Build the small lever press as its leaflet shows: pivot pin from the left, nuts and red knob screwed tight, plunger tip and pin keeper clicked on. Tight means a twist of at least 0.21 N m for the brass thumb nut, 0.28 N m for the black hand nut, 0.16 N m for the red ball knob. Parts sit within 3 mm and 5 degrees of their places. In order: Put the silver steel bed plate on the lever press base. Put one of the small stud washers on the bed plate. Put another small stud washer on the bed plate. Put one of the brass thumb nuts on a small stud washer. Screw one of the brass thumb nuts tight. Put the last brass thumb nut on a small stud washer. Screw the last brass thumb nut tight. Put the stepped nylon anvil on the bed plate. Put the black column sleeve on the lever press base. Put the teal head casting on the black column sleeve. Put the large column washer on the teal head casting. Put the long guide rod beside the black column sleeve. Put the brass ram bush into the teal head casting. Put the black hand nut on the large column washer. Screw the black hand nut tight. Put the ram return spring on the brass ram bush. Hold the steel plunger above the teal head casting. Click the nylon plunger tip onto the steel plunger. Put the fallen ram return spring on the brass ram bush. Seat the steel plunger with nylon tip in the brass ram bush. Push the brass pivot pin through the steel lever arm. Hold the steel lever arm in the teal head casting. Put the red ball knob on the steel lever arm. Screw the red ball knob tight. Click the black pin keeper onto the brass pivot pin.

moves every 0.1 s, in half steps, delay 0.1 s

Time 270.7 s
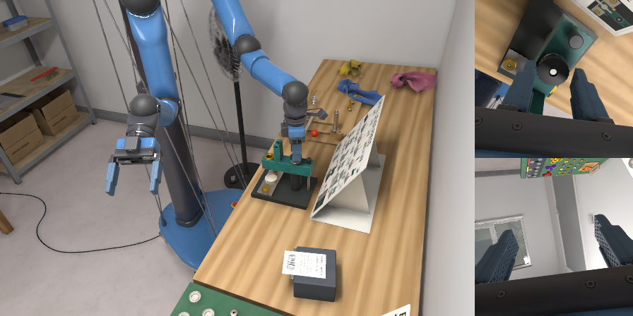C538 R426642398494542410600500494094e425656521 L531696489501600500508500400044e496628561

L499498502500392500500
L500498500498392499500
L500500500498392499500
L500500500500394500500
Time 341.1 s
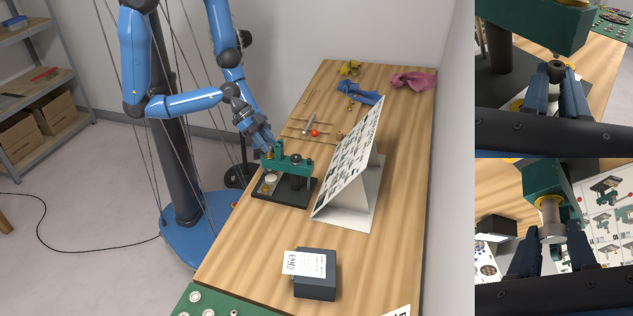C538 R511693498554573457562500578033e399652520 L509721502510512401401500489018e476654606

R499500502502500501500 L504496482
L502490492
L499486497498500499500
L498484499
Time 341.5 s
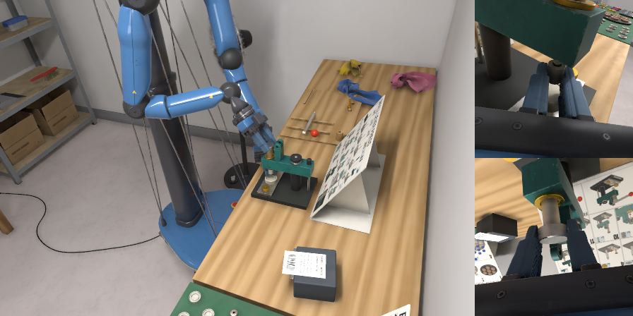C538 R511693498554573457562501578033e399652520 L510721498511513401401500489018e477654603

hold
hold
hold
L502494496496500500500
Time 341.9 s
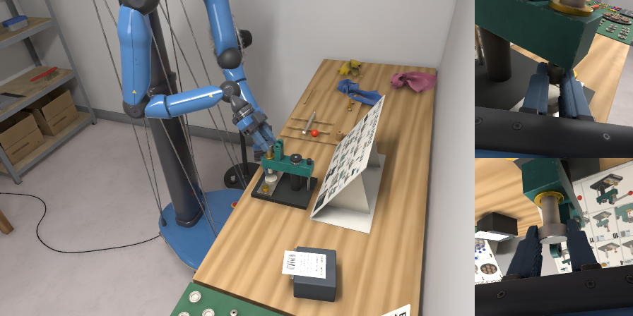C538 R511692498554572456562501578033e399652520 L509720498511514402401500489018e477654604

L503496495494500499500
L501494494
L500492496
L500494500
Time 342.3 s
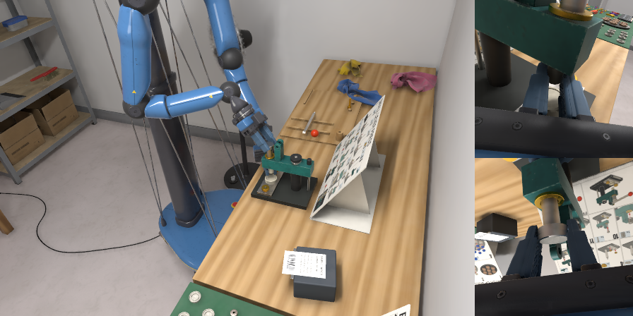C538 R511692498554572457562501578033e399652520 L510719497511511401401500489018e478653602

L500492500
L500492500497500501500
hold
hold
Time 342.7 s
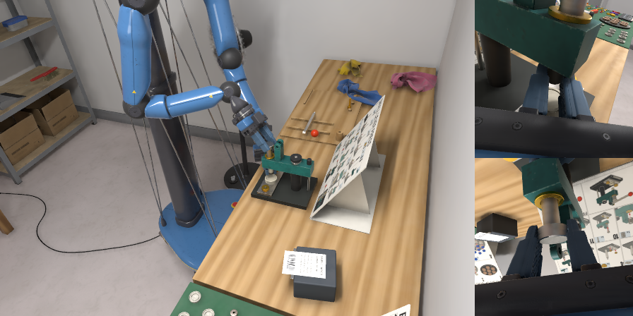C538 R511692498553573457562501578033e399652520 L510719497511511401401500489018e477654603

hold
L498492499
L500488500
L500484500
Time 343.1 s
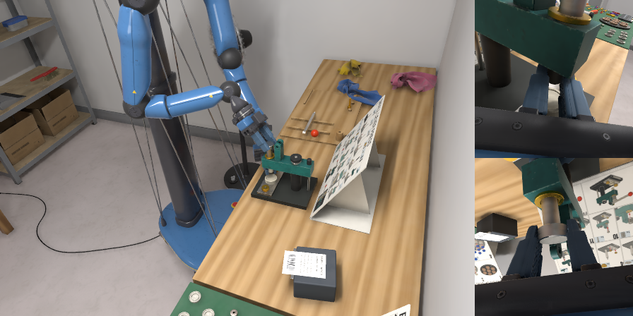C538 R511692498553573457562501578033e399652520 L510719497511511401401500489018e477654603

L500484500
L499486497
hold
L499488497
hold
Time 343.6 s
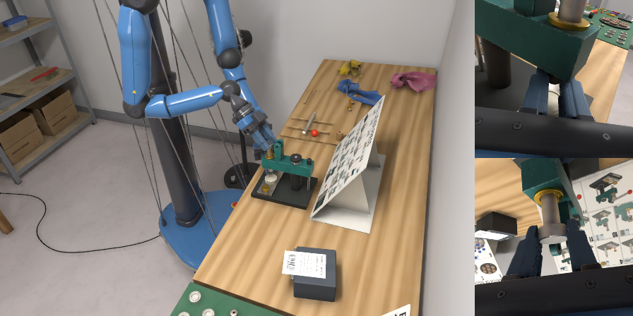C538 R511691498554572457562501578033e399652520 L510718497511512401401500489018e476654605

hold
hold
L499486497
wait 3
L501486498
hold
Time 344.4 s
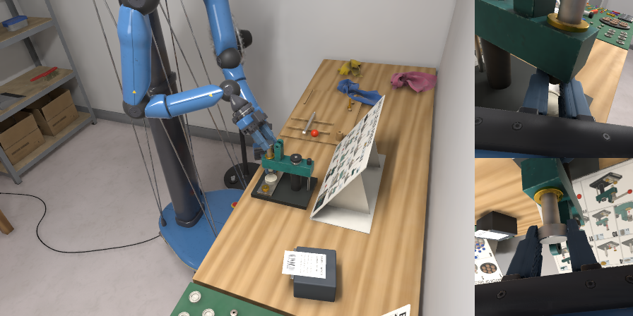C538 R511691498554572457562501578033e399652520 L510717497511512401401500489018e476654606

hold
R497516501 L499484497
hold
L499484497
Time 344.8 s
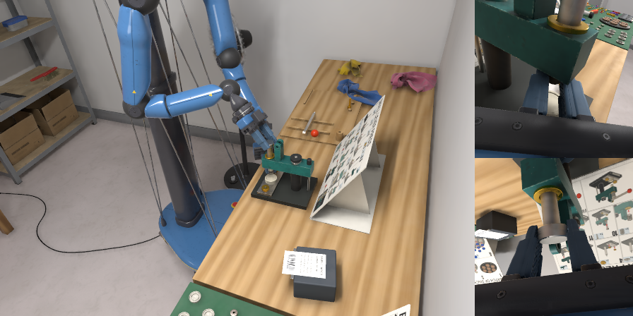C538 R511690498554572456562501578033e399652520 L510717498511512401401500489018e476654606

hold
hold
L499492497
L499498497
L501498498
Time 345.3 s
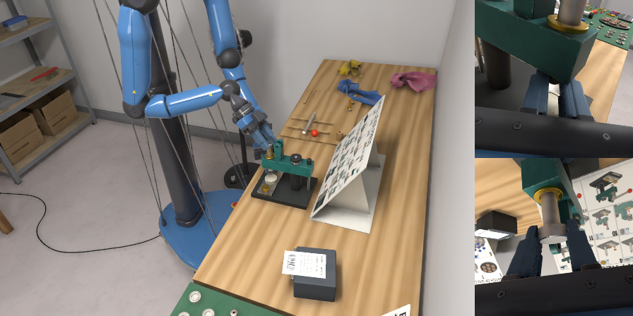C538 R511691498554572456562501578033e399652520 L510717497511511401401500489018e476654606

hold
L500494500
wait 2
R497512501 L500500500
R497510501 L498504499
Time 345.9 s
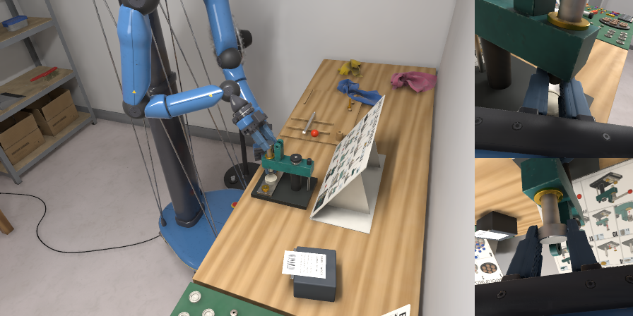C538 R511691498554572456562501578033e399652520 L510718497511511401401500489018e476654605

R497506501 L500508500
R499502502 L500512500
R499500502 L500516500
L499518502
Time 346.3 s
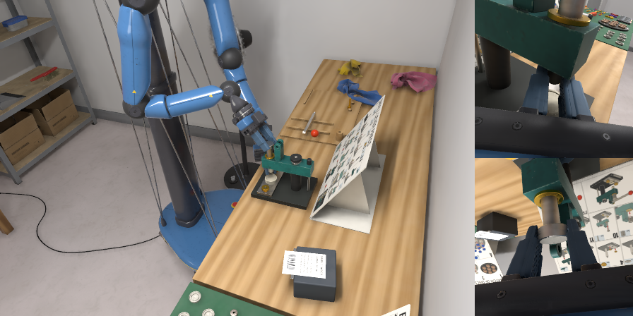C538 R511692498554572456562501578033e399652520 L510718497511509401401501489018e478653602

R500496500 L499520502
hold
hold
R500488500 L498518504
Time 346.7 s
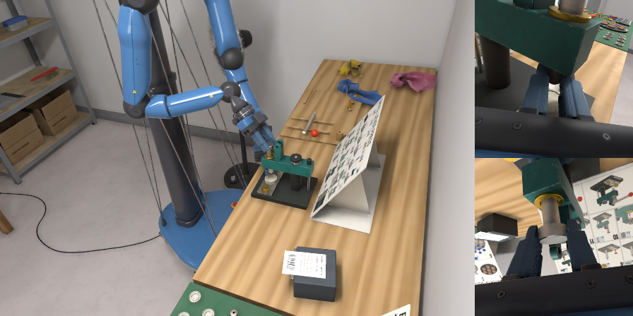C538 R511692498553573456562501578033e400652520 L510719497510508401401501490018e479653600

R500484500 L498522504
R500480500 L498524504
R500476500 L497526505
R500472500 L495528506
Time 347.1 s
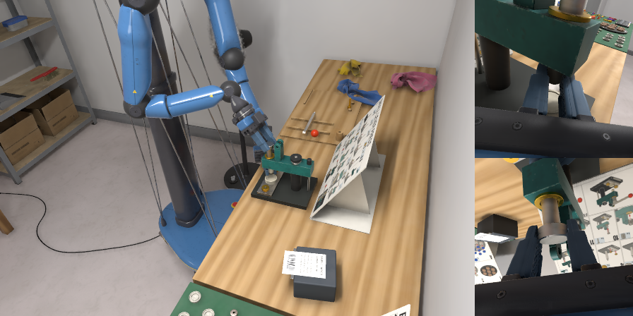C538 R511691498553573457562501578033e400652521 L510720497511508401401500489018e480653599

R498486499 L496514503
R500492500 L497510505
hold
hold
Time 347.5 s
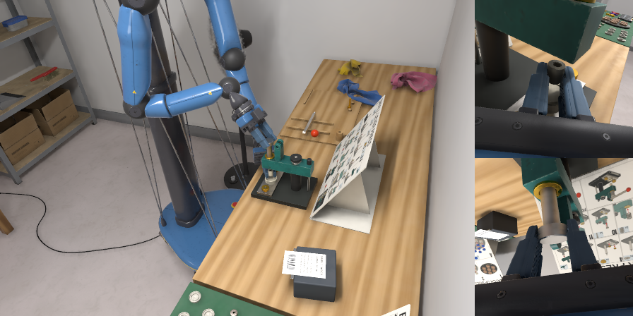C538 R510688498553573458562500578033e399652521 L509722497511510401401500489018e481652597

hold
hold
hold
L499502502
L499502502
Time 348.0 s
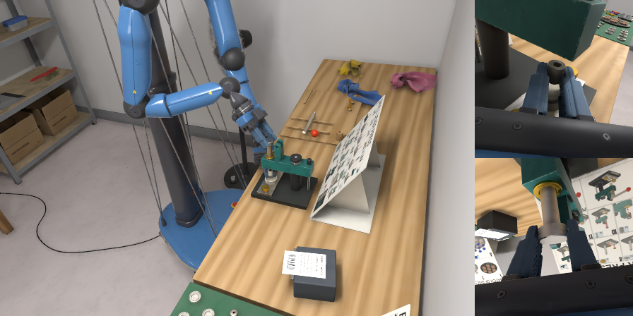C538 R510688498553573457562500578033e400652521 L509723498511510401401500489018e480652597

hold
hold
L498496513
L497494530
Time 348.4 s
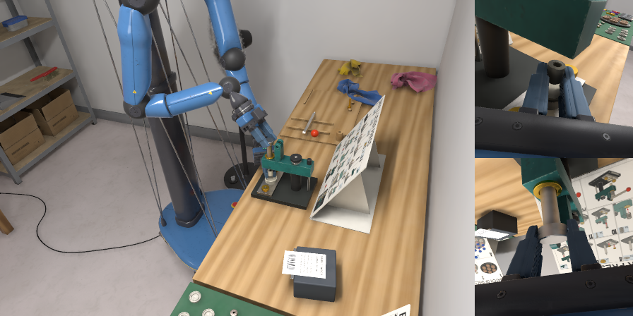C538 R510688498553573457562500578033e400652521 L509723498511510401401500489018e481652597

L494490553
L500484564500498500500
L520480559501490503500
L546478538503480508500
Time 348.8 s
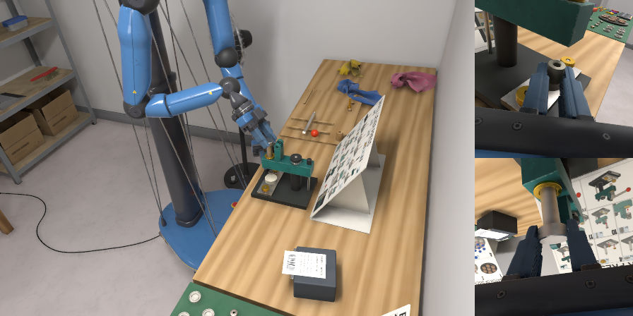C538 R510688498553573457562500578033e400652521 L509720510512511401401499488018e473655612

L582478511506468516500
L608476492508456524500
L620478496511448532500
L617484510510444538500
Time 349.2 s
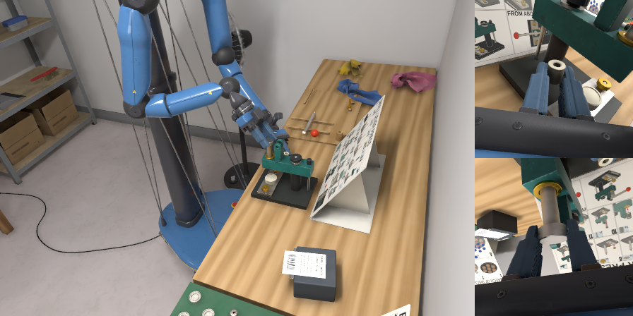C538 R510688498553573457562500578033e400652521 L528715512535519409409486462018e470656617

L610492529509442542500
L600500546508444544500
L588508562509446546500
L577514575508446548500
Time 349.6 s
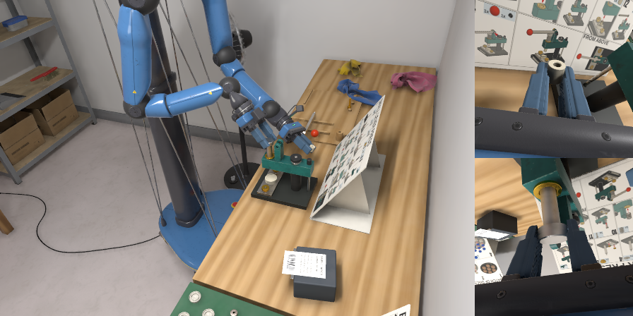C538 R510688498553573457562500578033e400652521 L551715520560540431441464428018e471656616

L566522590507444550500
L556526600505444549500
L544524610505444549500
L534522619505444549500
